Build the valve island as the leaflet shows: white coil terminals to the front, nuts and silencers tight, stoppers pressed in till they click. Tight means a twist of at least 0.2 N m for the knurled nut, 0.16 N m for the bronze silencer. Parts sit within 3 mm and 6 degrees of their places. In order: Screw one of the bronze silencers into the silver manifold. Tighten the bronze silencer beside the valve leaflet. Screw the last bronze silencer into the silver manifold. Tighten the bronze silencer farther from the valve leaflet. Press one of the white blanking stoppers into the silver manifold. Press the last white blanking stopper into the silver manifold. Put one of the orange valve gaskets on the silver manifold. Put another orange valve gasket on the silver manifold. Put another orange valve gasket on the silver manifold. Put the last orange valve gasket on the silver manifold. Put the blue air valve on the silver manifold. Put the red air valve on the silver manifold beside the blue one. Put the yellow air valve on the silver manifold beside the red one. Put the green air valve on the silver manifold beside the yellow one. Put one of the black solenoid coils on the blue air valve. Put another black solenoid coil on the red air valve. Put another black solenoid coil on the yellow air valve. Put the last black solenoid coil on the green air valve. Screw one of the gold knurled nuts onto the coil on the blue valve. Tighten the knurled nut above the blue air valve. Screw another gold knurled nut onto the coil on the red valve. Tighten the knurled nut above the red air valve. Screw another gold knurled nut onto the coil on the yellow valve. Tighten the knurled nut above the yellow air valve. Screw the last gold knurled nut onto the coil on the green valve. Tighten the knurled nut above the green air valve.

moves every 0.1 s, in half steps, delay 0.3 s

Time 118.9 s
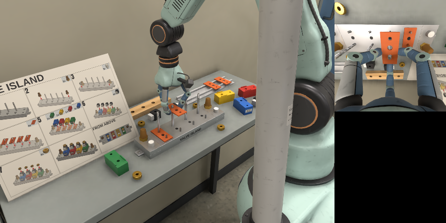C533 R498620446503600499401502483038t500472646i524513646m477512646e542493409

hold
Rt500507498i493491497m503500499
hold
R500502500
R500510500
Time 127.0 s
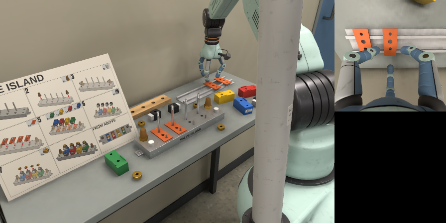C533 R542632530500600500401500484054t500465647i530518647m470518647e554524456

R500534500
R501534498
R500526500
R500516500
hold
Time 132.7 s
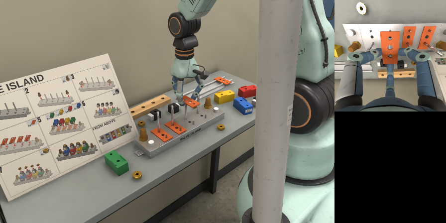C533 R510618456501600498401501485037t500472646i524513646m479512646e547492411

R500508500
hold
hold
hold
R500508500
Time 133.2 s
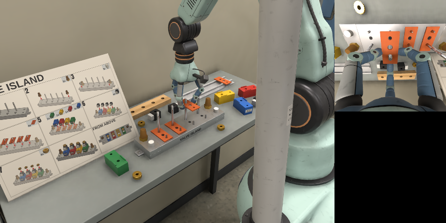C533 R510621456501600498401501485037t500472646i524513646m478512645e546493412

R500520500
R500530500
R500536500
R500536500
R500534500
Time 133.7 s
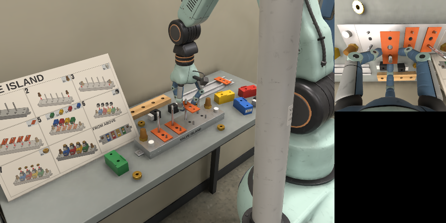C533 R510624456501600498401501485037t500472646i524513646m478512645e544494415

R500526500
R500518500
R500514500m503498499
R500512500
R500510500
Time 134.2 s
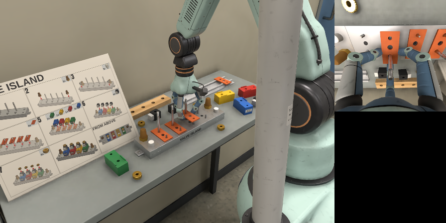C533 R510632456501600498401501484037t500472646i524513646m478512645e540498419

hold
R500502500
hold
hold
Rt500504499i496496499m502499500
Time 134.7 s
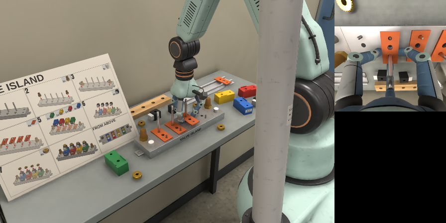C533 R510635456501600498401501485037t500472646i524513646m478512645e539499420

Rt500501500i499500500m501500500
Rt500498500i502501500m498501500
Rt500496500i504502500m496502500
Rt500495500i504502500m495503500
Rm496502500
Rt500497500i503502500
Rt500498500i503501500
Rt500498500i503501500
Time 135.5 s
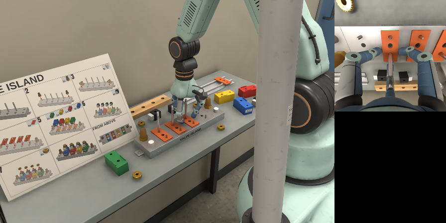C533 R510635456501600498401501484046t500468646i527515646m474515646e539499421

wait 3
R500480500i501501501
R500458500
R500428500t500501500m498501500
R500408500m498502501
R501412503m498502501
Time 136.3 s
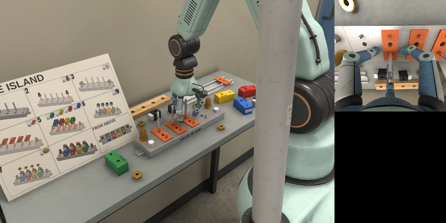C533 R510630456501600498401501485051t500465646i530517647m473515645e541496418

R506432511500500500500t500500501
R520460539
R533482569m499500500
R546502590
R554514605
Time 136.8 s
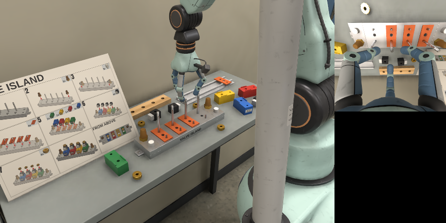C533 R512610460501600499401500485052t500466647i530517647m471517646e551490408

R556520610502500501500
R555520607
R557522608
R557522608503500499500
R556522610
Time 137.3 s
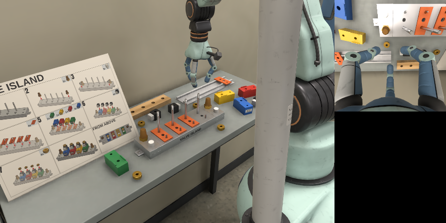C533 R527613487500600498401500485053t500466647i530517647m470517646e551497424

R556522610
R557522608
R556524610504500500500
R555528607
R550532599
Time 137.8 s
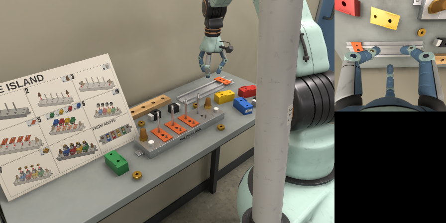C533 R543619517500600498401500485053t500466647i530517647m470517646e555511445

R538538578
R525544553
R511536525
R503526508
R500512500
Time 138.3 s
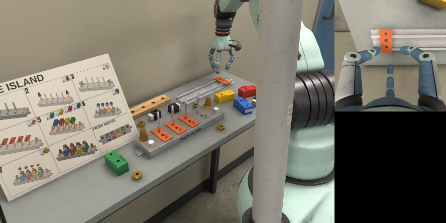C533 R555628540500600499401500485053t500466647i530517647m470517646e560530461

hold
hold
hold
hold
R501514498
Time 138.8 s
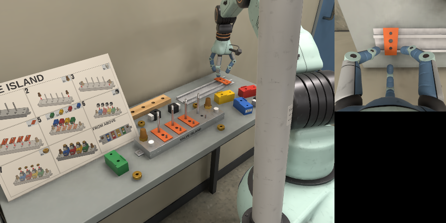C533 R555632541500600500401500485053t500466647i530517647m470517646e560532462

R502526496
R499532497
R498532499
R500528500
R500518500
hold
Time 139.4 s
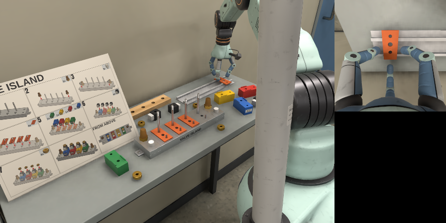C533 R555638541500600500401500485053t500466647i530517647m470517646e560535464

hold
Rt500506500i495498500m504498500
hold
Rt500506500i495497500m504498500
Rt500504500i495497500m504498500
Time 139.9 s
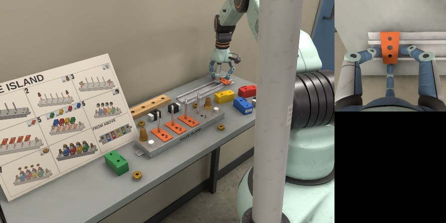C533 R555640541500600500401500485051t500467647i529517647m471516646e560536464

Rt500501500i499499500m504498500
Rt500504498i496497498m503498499
Rt500507497i492494496m506496497
hold
Ri494495498m504498499
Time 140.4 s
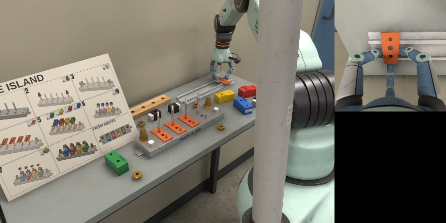C533 R555640541500600500401500485040t500473647i525515647m476514646e560536464

Ri494495498
R500496500i493494498m504498499
R500486500t500505499i494495498m503498499
R502476501
R503472499
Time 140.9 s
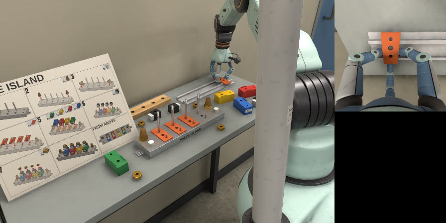C533 R555640541500600500401500485038t500474646i524515646m477513646e560536464

R501474498t500505498m503499499
R500484500
hold
hold
R495486491
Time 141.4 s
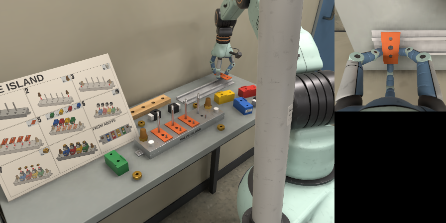C533 R556634541500600500401500485038t500474647i524515647m477513646e560533462

R488470477
R477458448
R465456421i495494497
R459460405498500499500
R455464395t500506498i493493497m505498498
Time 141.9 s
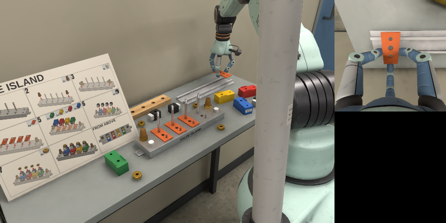C533 R553628535500600500401500485038t500474646i524515647m477513646e559525458

R453466394t500507498i492493497m506497498
R453468394
R452468391498500499500t500508497
R454468392
R455468395496500498500i491492496
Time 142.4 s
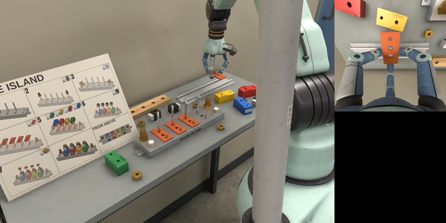C533 R541618507500600501401500485038t500474647i524514646m478513645e554505437

R452468391
R453474394
R458482403
R466498424
R476514450
